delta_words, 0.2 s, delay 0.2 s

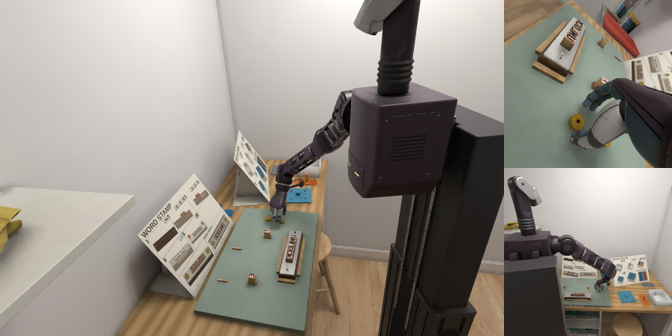R 48 779 1042, 0 100 0, -51 0 -86, 43, tips 13 12 105, 19 66 105, 5 69 105, -9 34 56, -18 33 50. Base. Camera 835, -5 45 89, 99 11 0

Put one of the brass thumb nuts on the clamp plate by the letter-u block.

R down 17 tipaway 0 close 11t500509499i500493500m500493500r500500498l501500498 B500500500
